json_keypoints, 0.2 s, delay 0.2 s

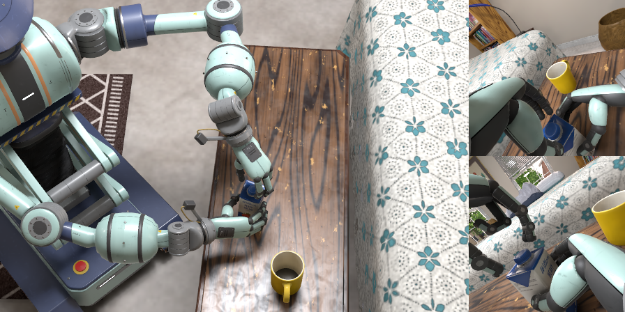R 598 287 579, -39 84 -37, 91 42 -1, 49, tips 18 17 124, 21 82 128, 3 80 126, -13 80 122. L 600 295 656, 1 0 -100, -100 -1 -1, 47, tips 17 -11 124, 24 -72 126, 6 -73 125, -10 -41 66. Camera 1262 -309 2126, -43 36 -83, 66 75 -2
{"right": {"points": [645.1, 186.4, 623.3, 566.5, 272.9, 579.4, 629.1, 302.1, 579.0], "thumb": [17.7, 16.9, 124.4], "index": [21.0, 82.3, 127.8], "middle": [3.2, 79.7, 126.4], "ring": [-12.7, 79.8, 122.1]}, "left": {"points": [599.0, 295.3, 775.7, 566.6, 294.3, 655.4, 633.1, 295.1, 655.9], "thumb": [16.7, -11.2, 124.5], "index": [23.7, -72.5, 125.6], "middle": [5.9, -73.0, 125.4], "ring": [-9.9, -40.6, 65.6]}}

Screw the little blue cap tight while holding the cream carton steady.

{"right": {"points": [644.8, 186.5, 624.1, 572.7, 276.0, 580.2, 622.1, 299.0, 579.9], "thumb": [16.5, 38.9, 120.4], "index": [20.0, 81.8, 127.1], "middle": [4.2, 59.2, 120.4], "ring": [-12.5, 75.3, 121.1]}, "left": {"points": [593.6, 296.9, 776.8, 565.9, 291.1, 656.6, 623.0, 301.5, 657.0], "thumb": [14.7, -20.2, 124.5], "index": [23.6, -72.7, 125.6], "middle": [6.0, -73.2, 125.4], "ring": [-9.9, -40.3, 65.2]}}
